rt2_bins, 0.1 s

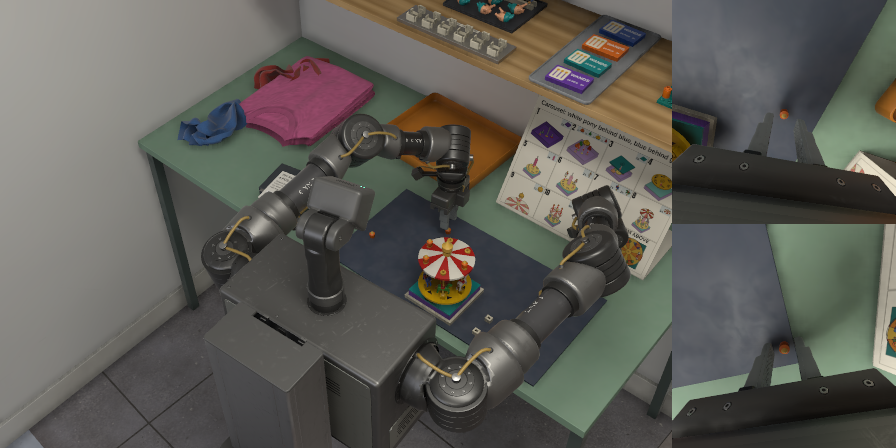R 673 -269 21, 0 0 -100, 100 -9 0, 29. L 654 114 53, 0 0 -100, 100 5 0, 30. Base. Camera -653 -635 1566, 53 46 -71, 61 -79 -5

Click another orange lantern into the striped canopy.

0 128 128 128 128 128 128 255 128 128 128 128 128 128 185 128 128 128
